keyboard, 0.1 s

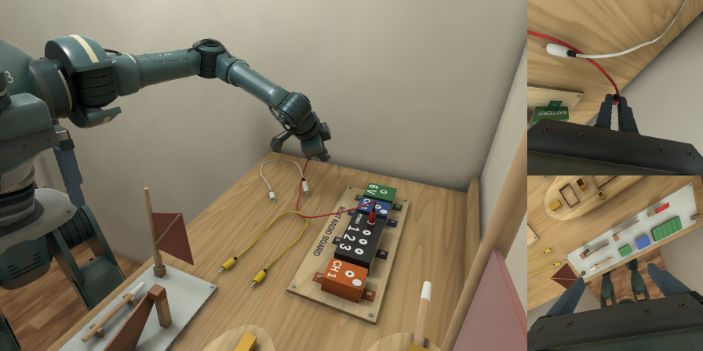R -263 224 305, 0 100 0, -68 0 -74, 110. L 158 427 862, 44 77 46, -4 -49 87, 12. Base. Camera 516, 0 49 87, 100 1 0

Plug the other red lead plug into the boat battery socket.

L> d6 r3 s5 i3 e8 j3 x11
